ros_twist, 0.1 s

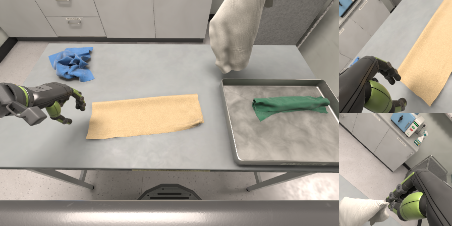R 614 -239 1321, 3 1 -100, 99 14 4, 0, tips 15 42 124, 25 47 125, 6 44 124, -10 43 56, -22 41 51. L 346 283 915, 0 0 -100, -93 35 0, 35, tips 15 -22 124, 24 -72 126, 7 -72 125, -10 -40 66, -21 -39 60. Base. Head 0 58. Camera 91 1 1327, 53 0 -85, 0 -100 0

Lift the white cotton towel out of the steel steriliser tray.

right_twist: {linear: {x: 0.000, y: 0.000, z: 0.000}, angular: {x: 0.00, y: 0.00, z: 0.00}}
right_gripper: {position: 0.000}
right_thumb: {thumb_x: 0.000, thumb_y: 0.000, thumb_z: 0.000}
right_index: {index_x: 0.000, index_y: 0.000, index_z: 0.000}
right_middle: {middle_x: 0.000, middle_y: 0.000, middle_z: 0.000}
right_ring: {ring_x: 0.000, ring_y: 0.000, ring_z: 0.000}
right_little: {little_x: 0.000, little_y: 0.000, little_z: 0.000}
left_twist: {linear: {x: 0.000, y: 0.000, z: 0.000}, angular: {x: 0.00, y: 0.00, z: 0.00}}
left_gripper: {position: 0.035}
left_thumb: {thumb_x: 0.000, thumb_y: 0.000, thumb_z: 0.000}
left_index: {index_x: 0.000, index_y: 0.000, index_z: 0.000}
left_middle: {middle_x: 0.000, middle_y: 0.000, middle_z: 0.000}
left_ring: {ring_x: 0.000, ring_y: 0.000, ring_z: 0.000}
left_little: {little_x: 0.000, little_y: 0.000, little_z: 0.000}
cmd_vel: {linear: {x: 0.000, y: 0.000}, angular: {z: 0.00}}
head: {pan: 0.00, tilt: 0.00}
